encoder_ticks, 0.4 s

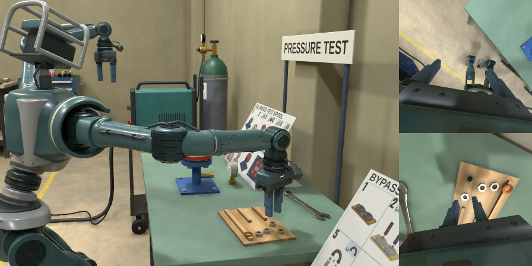R joints 88 78 -91 62 -89 87 -109, 420 -628 57, 1 0 -100, -100 -5 -1, 30. L joints -16 139 41 90 138 -102 31, 390 284 378, 0 0 -100, 0 -100 0, 110. Torso joints 304. Base. Camera -413 -1280 499, 64 74 -21, 76 -65 0
3055,2934,1013,2755,1038,3039,812,30,1861,3635,2519,3067,3619,889,2396,110,304,0,0,2048

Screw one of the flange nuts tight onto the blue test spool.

3049,2930,1011,2754,1037,3033,812,30,1861,3635,2519,3067,3619,889,2396,110,304,0,0,2048
